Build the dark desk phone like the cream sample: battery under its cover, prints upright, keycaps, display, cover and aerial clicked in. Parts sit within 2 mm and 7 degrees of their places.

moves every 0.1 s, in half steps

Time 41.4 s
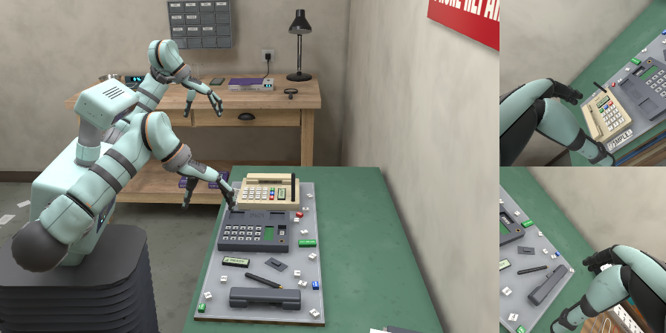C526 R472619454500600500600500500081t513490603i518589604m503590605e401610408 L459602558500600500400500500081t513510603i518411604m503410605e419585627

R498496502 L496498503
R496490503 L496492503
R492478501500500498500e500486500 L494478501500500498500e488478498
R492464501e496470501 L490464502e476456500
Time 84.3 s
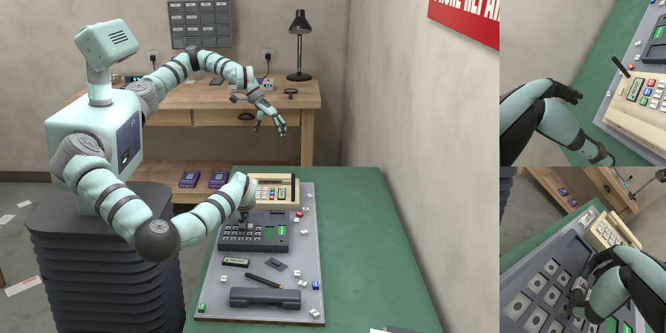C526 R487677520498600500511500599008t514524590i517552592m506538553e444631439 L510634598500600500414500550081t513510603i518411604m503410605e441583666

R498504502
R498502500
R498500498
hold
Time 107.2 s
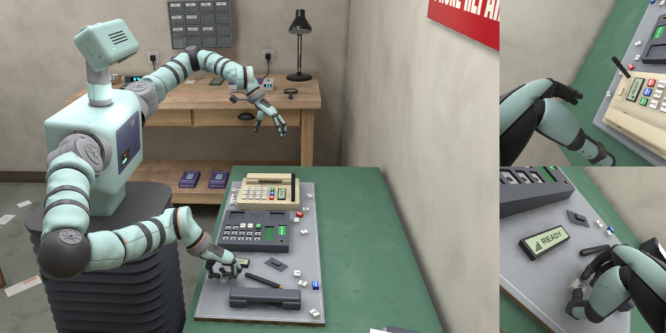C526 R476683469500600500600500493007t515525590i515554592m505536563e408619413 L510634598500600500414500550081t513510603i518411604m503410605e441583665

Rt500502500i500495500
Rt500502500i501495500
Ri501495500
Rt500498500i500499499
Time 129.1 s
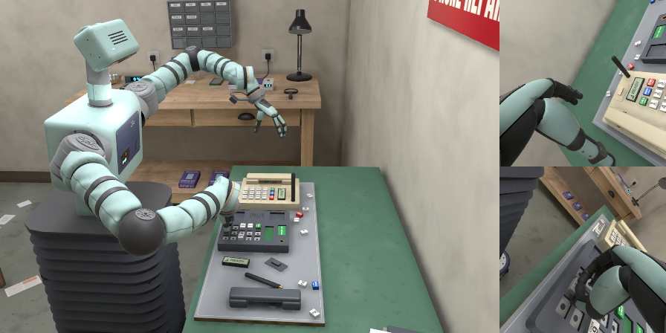C526 R476676515500600500508500600000t514533591i516543592m505536562e440619430 L510634598500600500414500550081t513510603i518411604m503410605e441583665

R508462499t501503498i501497498
R504472499t502509494i502491494m500500498
Rt503514490i503486490m500500497
Rt503514490i503486490
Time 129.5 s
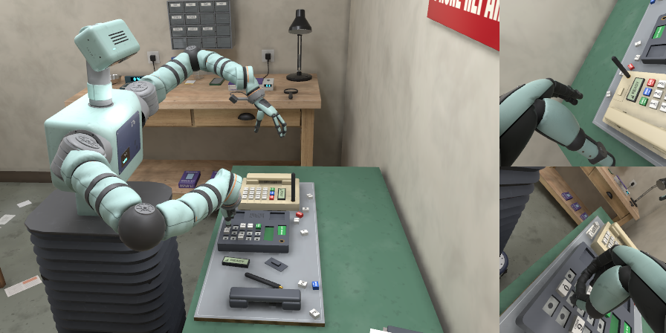C526 R478671515500600500508500600000t514535590i516542591m506536561e441616430 L509634598500600500414500550081t513510603i518411604m503410605e441583666

R498498500m500500497
R500496500t503514491
R513484502500498498500t502508494i502493494m500500499
R529474503500496498500t501497499i500505499m500500502
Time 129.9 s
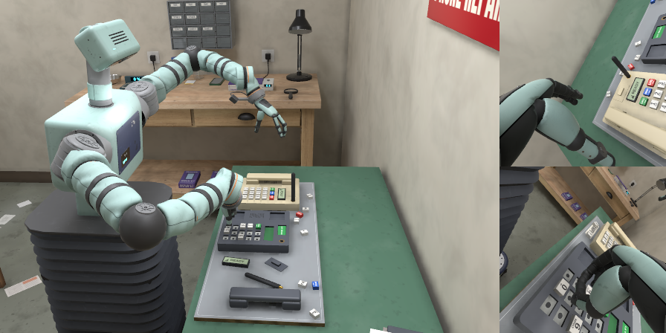C526 R479670515501600500507500600000t514535590i516542591m506536558e442616430 L510634598500600500414500550081t513510603i518411604m503410605e441583666

R554476504499490496500t500488500i499514500m500501503
R578484506501486492500t500487501i498515501
R593490507500482488500m500500502
R599494506500478488500m500499502
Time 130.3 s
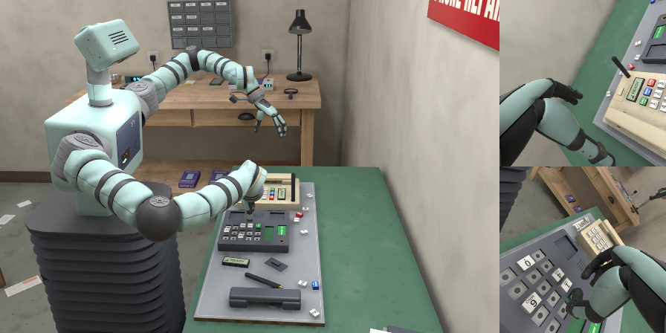C526 R495667516505600500497500600011t514523590i515556591m506537561e449617438 L510634598500600500414500550081t513510603i518411604m503410605e441583666

R599496508501478486500
R599500508501478486500
R599506506501478486500i500499500
R595514507501480486500t500501500
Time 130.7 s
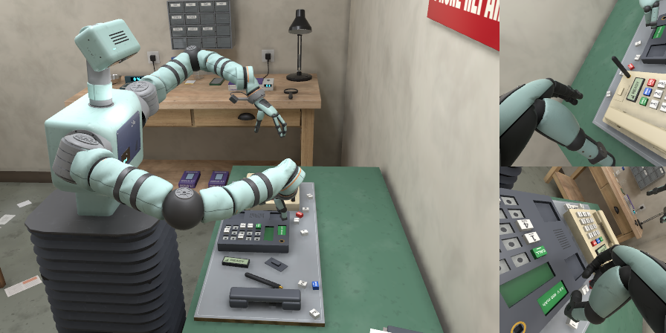C526 R515667518513599503481499598013t514522591i514558591m506536562e459620455 L510634598500600500414500550081t513510603i518411604m503410605e441583666

R582524505502484487500
R562534503501488492500
R535538502499494494500
R514536499499498494500
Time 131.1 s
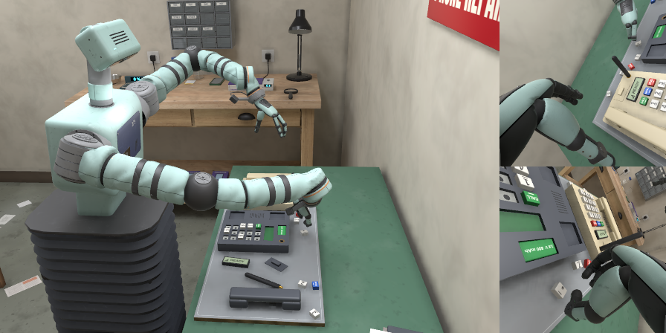C526 R532674519518598507470499595011t514522591i514557591m506536562e465622476 L510634598500600500414500550081t513510603i518411604m503410605e441583666

R504520497
R497504496
hold
hold
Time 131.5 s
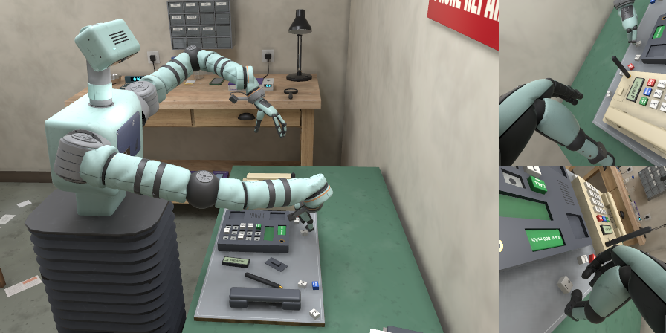C526 R533678519520598506469500595011t515523591i514557591m506536562e465622479 L509634598500600500414500550081t513510603i518411604m503410605e441583666

hold
hold
hold
R493496497
hold
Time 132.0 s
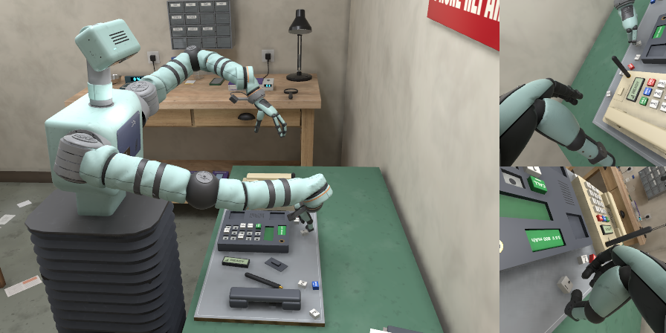C526 R533678519520598506469500595011t515523591i514557591m506536562e465623478 L510634598500600500414500550081t513510603i518411604m503410605e441583666

hold
hold
R492504499
R488512500
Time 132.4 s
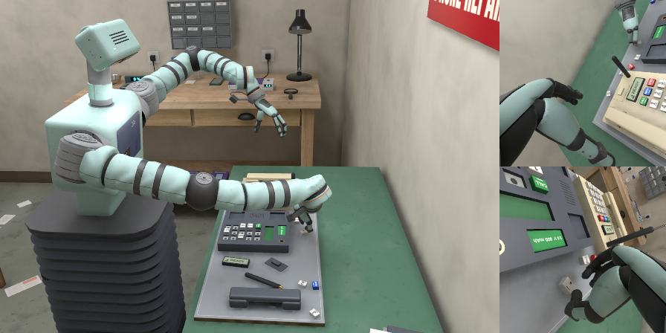C526 R533679519520598506469500595011t515523591i514557591m506536562e465623478 L510634598500600500414500550081t513510603i518411604m503410605e441583666

R488514500500502500500
R490514500
R494512499
R496508499
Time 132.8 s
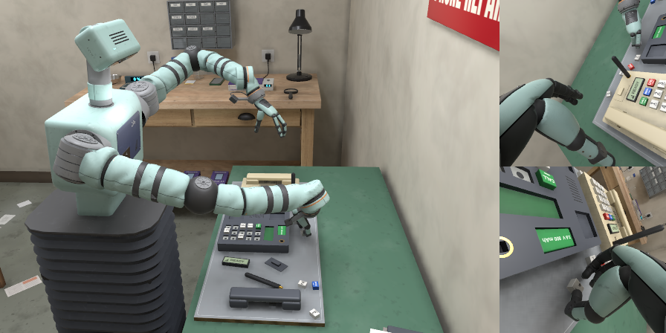C526 R532682519520598506470500595011t515523591i514557591m506536562e464625477 L510634598500600500414500550081t513510603i518411604m503410605e441583666

R496504499
hold
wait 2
Rt500504500i500495500
hold
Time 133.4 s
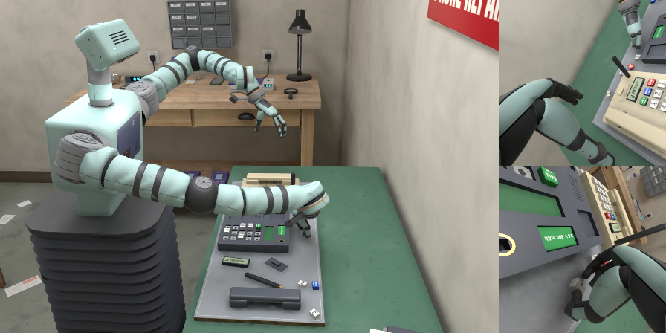C526 R532683519520598506470500595010t515523591i514556591m506536562e464626478 L510634598500600500414500550081t513510603i518411604m503410605e441583666

hold
Rt500502500i501495500
Rt500502500i501495500
Rt500502500
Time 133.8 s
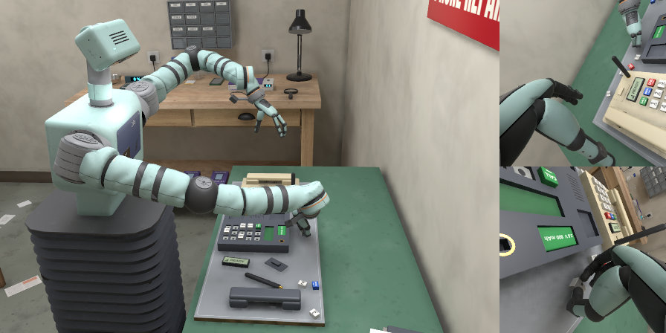C526 R532683519520598506470500595004t515526591i515550592m506536562e464626478 L510634598500600500414500550081t513510603i518411604m503410605e441583666

Rt500499499i500499499
Rt500501498i500497498m500500499
R495496497t500502498m500500498
R496492499t501504499i501496499m500500497
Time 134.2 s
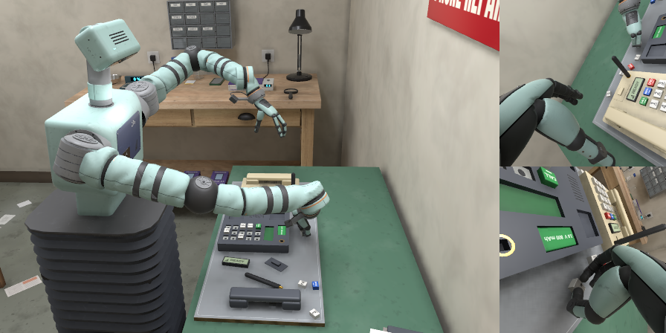C526 R532683519520598506470500595005t514526590i515549591m506536561e464626478 L510634598500600500414500550081t513510603i518411604m503410605e441583666

R496486499t501505498i501496498
R496480499t501506498i501495498m500500497
R493482497t501507497i501494497m500500497
Rt500505498i500495498
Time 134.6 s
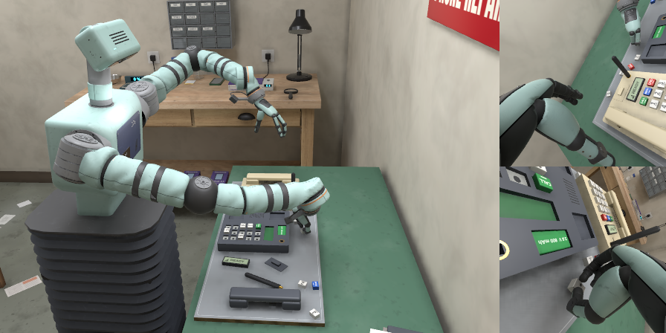C526 R532681519520598506470500595004t515526590i516549592m506536558e464625476 L510634598500600500414500550081t513510603i518411604m503410605e441583666

R496494499t500503499i500497499m500500497
Rm500501498
hold
R494486499500504500500m500501500
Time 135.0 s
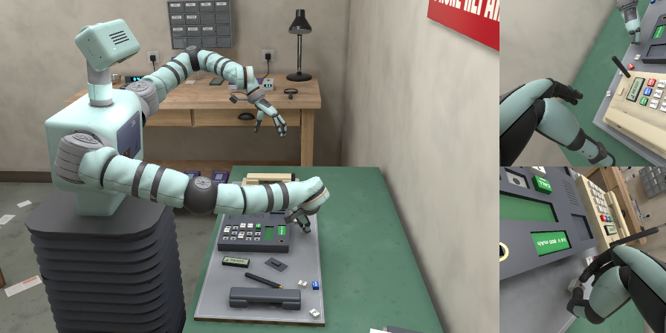C526 R532680519520598506470500595005t514526591i515549592m506537555e464625476 L510634598500600500414500550081t513510603i518411604m503410605e441583666

R486468499500510500500e496486458
R471458497500524500500
R451460499500540500500
R437470500502552500500t501505498i501496498
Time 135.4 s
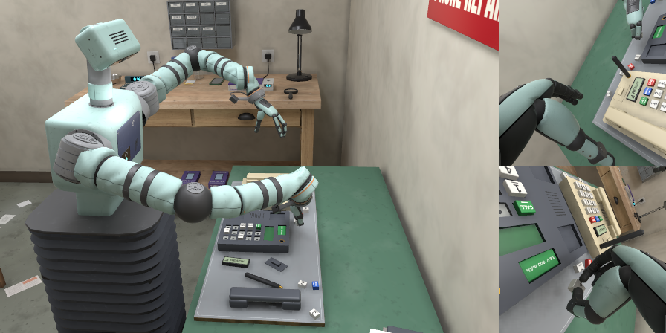C526 R526673519521598501488501599005t514526591i515549592m506537556e460621459 L510634598500600500414500550081t513510603i518411604m503410605e441583666

R433480500502562500500i501495498m500500499
R433486502502566502500t501506498i501495497m500500498
R436490504502566502500i501494497
R438494505502568502500t501507497
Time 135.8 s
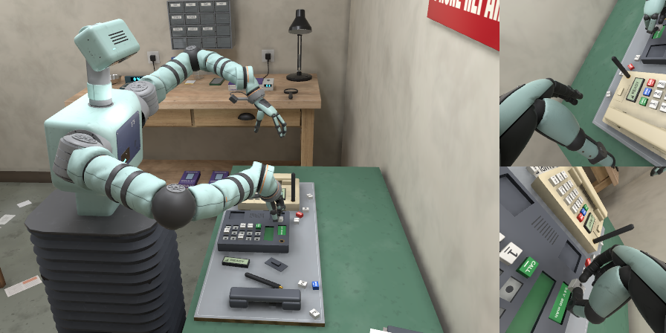C526 R514671519520598493530501595005t515526591i515549592m506537554e454613444 L509634598500600500414500550081t513510603i518411604m503410605e441583666

R440496505502570502500m500500499
R442496503500570502500
R443496500500570500500
R443496502500570500500
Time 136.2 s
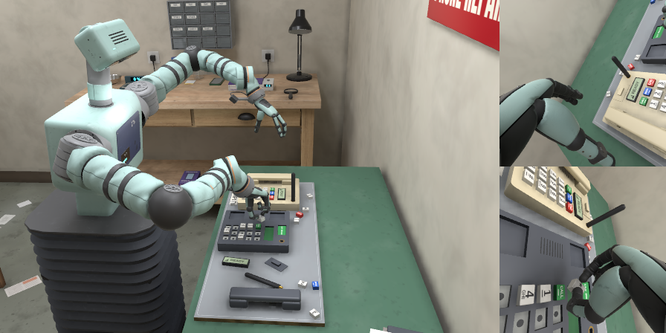C526 R499670520513598483578501562005t515526591i515549592m506537553e453613443 L510634598500600500414500550081t513510603i518411604m503410605e441583666

R442498503500570500500
R439500501500568500500
R437500501500566500500
R437502501498558500500
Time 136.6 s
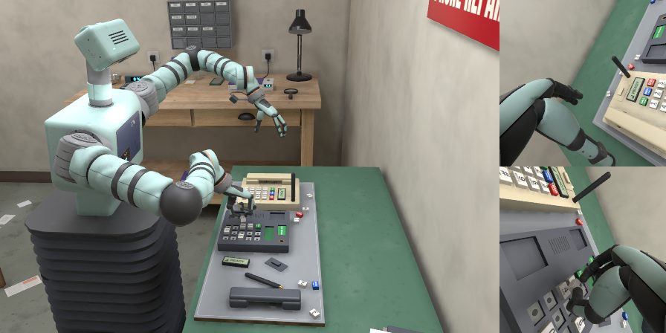C526 R486670521504598480599499516005t515526591i515549592m506537553e458615451 L510634598500600500414500550081t513510603i518411604m503410605e441583666

R443504500498546502500
R455512500498532502500
R473522499498518502500
R487518498498508502500t501505498i501495498
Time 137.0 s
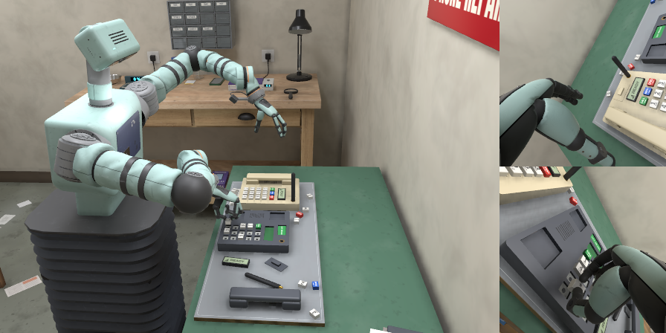C526 R477673521499598479600500491005t515526591i515549592m506537553e462614459 L510634598500600500414500550081t513510603i518411604m503410605e441583666

R496508499t500503498i500497498
R498500498m500500501
Rm500500502
hold
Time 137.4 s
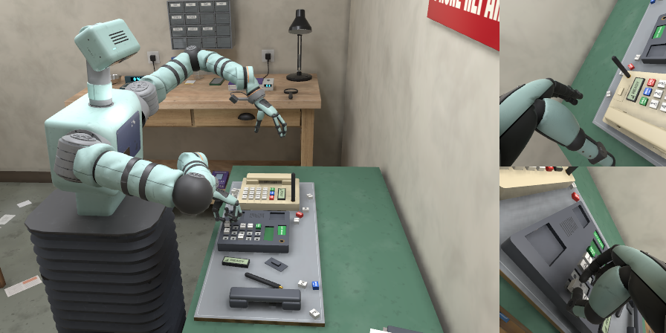C526 R476675521498598479599500490005t515526590i515549592m506537554e462615460 L510634598500600500414500550081t513510603i518411604m503410605e441583666

hold
hold
R500498498
hold
hold
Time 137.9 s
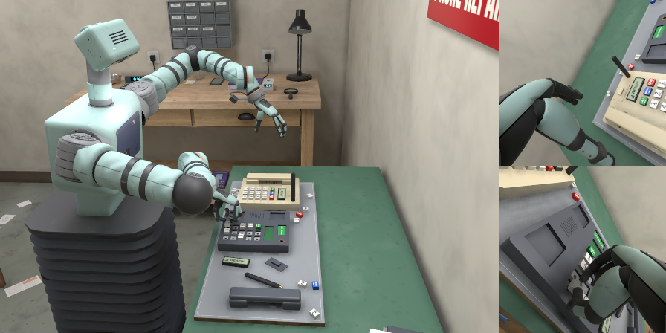C526 R477675521497598479599500490005t515526590i515549592m506537555e462615460 L510634598500600500414500550081t513510603i518411604m503410605e441583666

hold
R500500500506500499500
R500504500512500498500
R500504498
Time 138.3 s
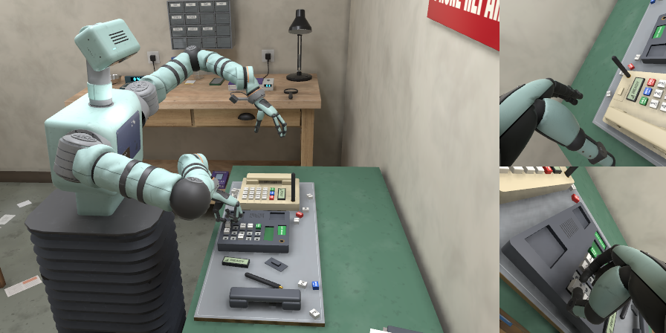C526 R477676521498599483599500490005t515526590i515549592m506537555e461617458 L510634598500600500414500550081t513510603i518411604m503410605e441583666

R498504498
R498504500502500500500
R498502500
hold
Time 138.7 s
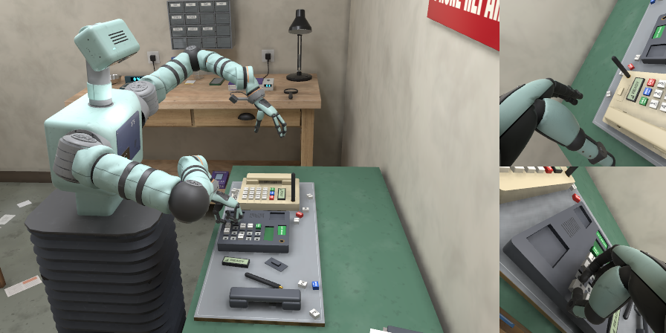C526 R477677521498599485599500490005t515526590i515549591m506537555e460618457 L509634598500600500414500550081t513510603i518411604m503410605e441583666

Rt501504499m500500501
hold
hold
R498498498t500502499i500498499
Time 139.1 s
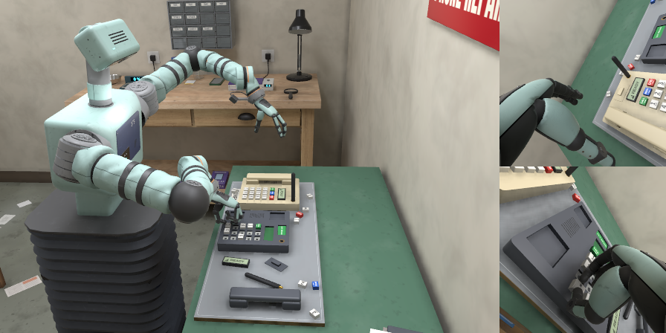C526 R477677521498599485599500490005t515526591i515549591m506537556e460618457 L509634598500600500414500550081t513510603i518411604m503410605e441583666

Rt500500499i500500501m500500499
Rt500499500i500501500
Rt500498500i500502500
Rt500497500i500503499
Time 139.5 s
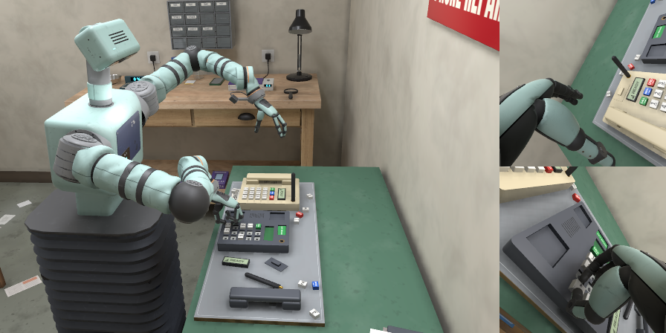C526 R477677521498599485599500490007t515524590i515550592m506537555e460618457 L510634598500600500414500550081t513510603i518411604m503410605e441583666

Rt500498500i499505500m500500503
Rt499500500m500500505
Rt500501500m500499506
R498492498
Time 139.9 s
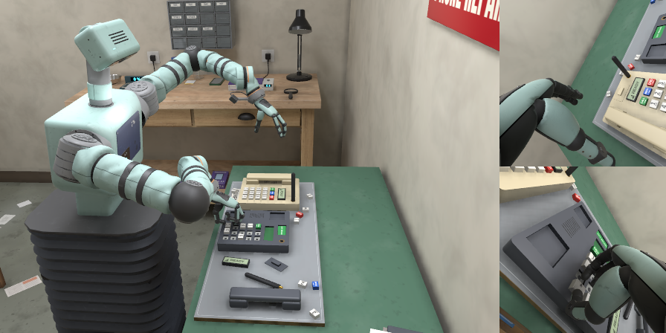C526 R477677521498599485599500490010t514523590i515554592m506537560e460618457 L510634598500600500414500550081t513510603i518411604m503410605e441583666

R498482498m499500503
R497476494
R494472487
R493476485
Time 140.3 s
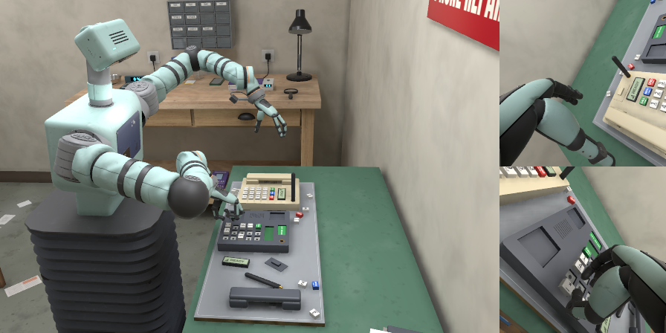C526 R476672520498599485599500490009t515524590i514555592m505537562e460615456 L510634598500600500414500550081t513510603i518411604m503410605e441583666

hold
R497496496
hold
hold
R498502500t500505500i501495500
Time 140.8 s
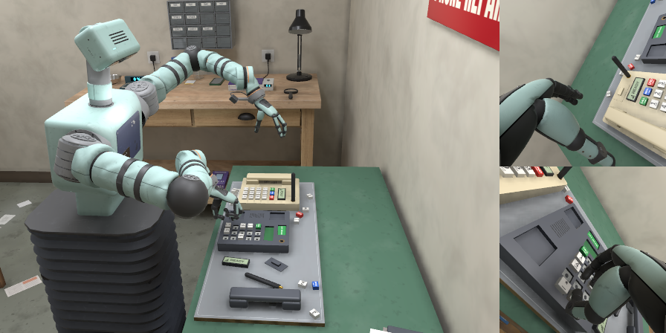C526 R476672519498599485599500490009t515524590i514555592m505537562e460614455 L510634598500600500414500550081t513510603i518411604m503410605e441583666

R498508502
R499512504i501495500
R497512507i500495500
R497512505i500495500
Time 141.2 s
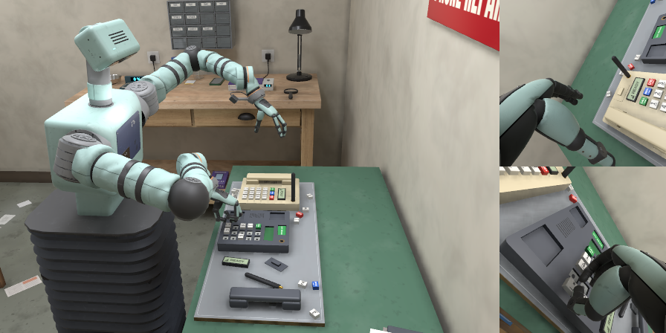C526 R476674520498599485599500490002t515528590i515550592m505537562e460616456 L510634598500600500414500550081t513510603i518411604m503410605e441583666

R498512500t500501500i500495500
R498512498t500503500i501495499
R498512498t500504500i501495499
R496516499t500504500
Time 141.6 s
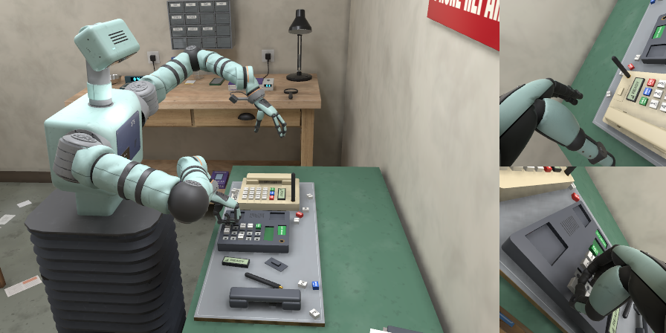C526 R477677521499599485599500490000t514532589i516542590m505537562e460618457 L509634598500600500414500550081t513510603i518411604m503410605e441583666

R498520498t500503501
R498520498
R498516498
R498504498
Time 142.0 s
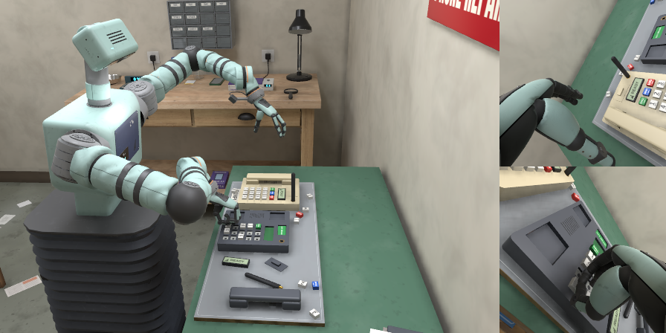C526 R476677521499599485599499490000t514533589i516543590m505537562e460619456 L509634598500600500414500550081t513510603i518411604m503410605e441583665

R497488496t501502501
R497472492t501503501
R496460489t501502499i500498499
R494472491t501508495i501492495m500500498
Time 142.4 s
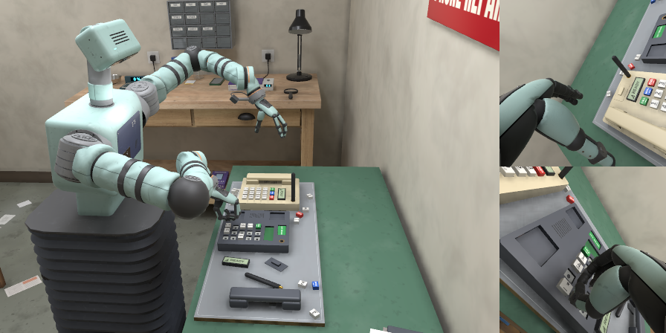C526 R477672519498599485599500490000t515534591i516543592m505537562e460614455 L510634598500600500414500550081t513510603i518411604m503410605e441583666

R495488497t502513491i503487491m500500497
Rt502515490i503486490
R500498498m500500497
R501496496t503514491
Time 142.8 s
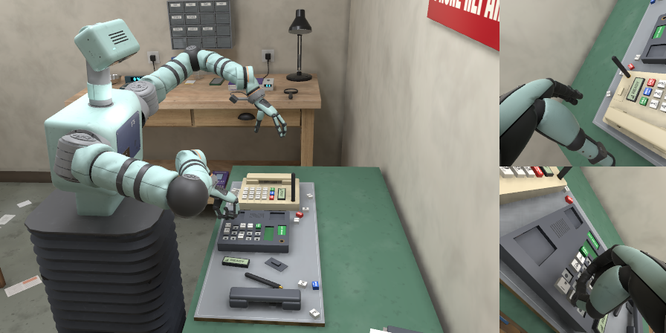C526 R476671519498599485599500490000t514535590i516542591m505537558e460613455 L510634598500600500414500550081t513510603i518411604m503410605e441583666

R508484486500498500500t502508494i502494494m500500499
R520472474500494500500t500495500i499507499m500500502
R540476454502490500500t500486500i498517500m500501503
R557484436504486499500t500484501i498517501m500500502
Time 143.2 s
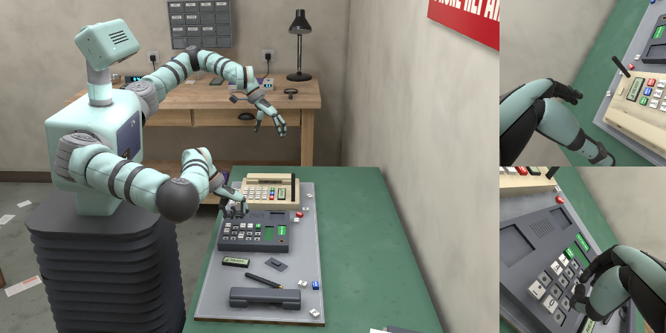C526 R482667514499599485600501494000t514531590i516547590m505537559e456612447 L509634598500600500414500550081t513510603i518411604m503410605e441583666

R567490424506480499500t500488501m500500502
R573494419506474499500
R573496419506472499500m500499502
R571496422508472499500
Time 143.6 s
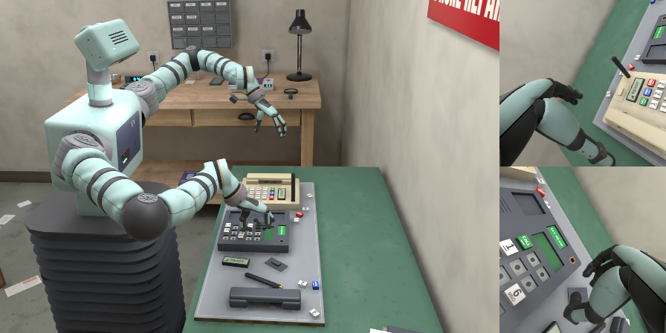C526 R498666496500599489599501512016t514519591i514560591m505537561e443611431 L510634598500600500414500550081t513510603i518411604m503410605e441583666

R571496424508472501500m500500501
R573498421506472501500i500499500
R573500421506470501500t500501500
R573500421506472499500
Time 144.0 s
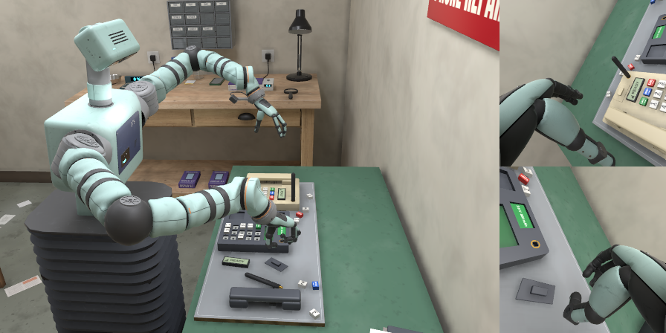C526 R514667479500600495594501533016t514519591i514559591m505537562e437609425 L509634598500600500414500550081t513510603i518411604m503410605e441583666

R573504421506474499500
R570514426506476501500
R560528438504482499500
R546538453500486500500
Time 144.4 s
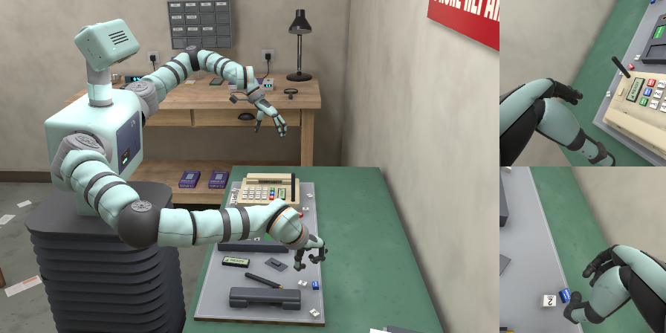C526 R529670463500600500588500548015t514520591i514559591m505537562e441614429 L510634598500600500414500550081t513510603i518411604m503410605e441583666

R525542473500492500500
R508540488500496500500
R500522498
hold
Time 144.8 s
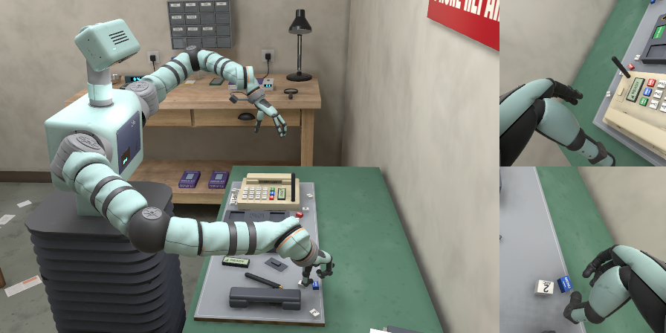C526 R533678459500600501585500552015t514520591i514559591m505537562e444620433 L510634598500600500414500550081t513510603i518411604m503410605e441583666

hold
hold
R498498500
hold
R497502505
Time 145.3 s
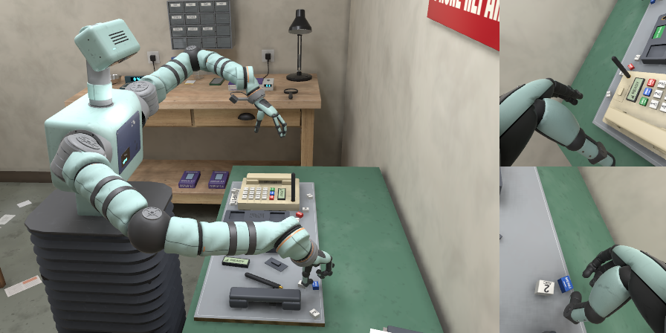C526 R533678459500600500585500552015t514520591i514559591m505537562e444620434 L510634598500600500414500550081t513510603i518411604m503410605e441583666

R496506511500504500500
R496510513500506500500
R496512511500506498500
R495514507
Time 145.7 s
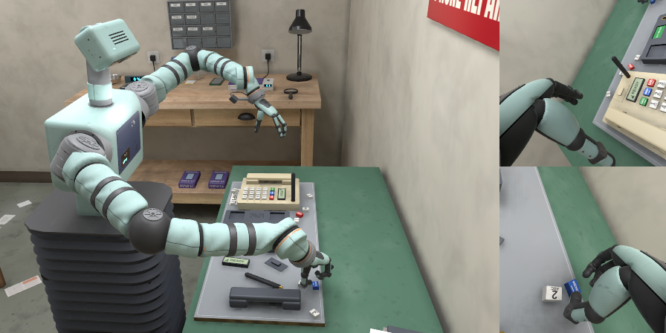C526 R533681461500600500587500549015t514520591i514559591m505537562e444621434 L510634598500600500414500550081t513510603i518411604m503410605e441583666

R496512503500502500500
R498506500
hold
R498498500
hold
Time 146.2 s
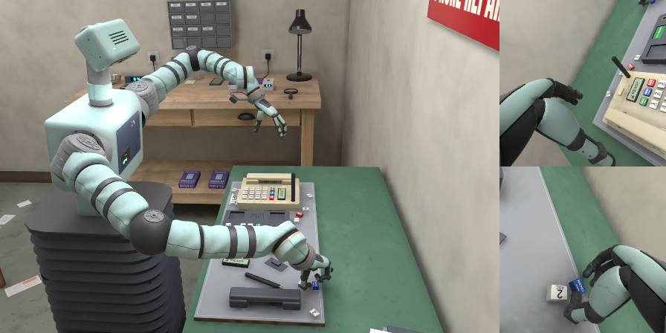C526 R533684461500600500588500548015t514520591i514559591m505537562e444622434 L510634598500600500414500550081t513510603i518411604m503410605e441583666

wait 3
R496494501
hold
R498496502
hold
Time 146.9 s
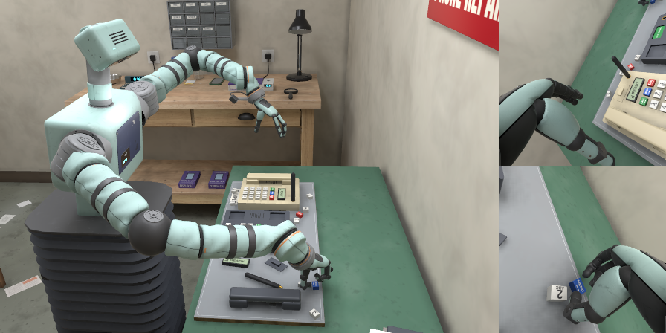C526 R533683462500600500588500548015t514520591i514559591m505537562e444622434 L510634598500600500414500550081t513510603i518411604m503410605e441583666

hold
Rt500502500i500498500
Rt500504500i500495500
hold
Rt500504500i500495500
